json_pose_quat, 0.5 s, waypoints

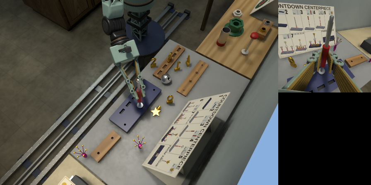R 648 -807 168, 74 -43 -52, -50 -87 0, 20. Base. Camera 980 -1179 1077, -32 36 -87, 79 61 -4
{"arm": {"position": [0.648, -0.807, 0.168], "rotation": [0.127, 0.844, -0.224, 0.471], "gripper": 0.020}, "base": [0.000, 0.000, 0.000]}

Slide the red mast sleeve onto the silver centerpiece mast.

{"arm": {"position": [0.648, -0.807, 0.119], "gripper": 0.000}}
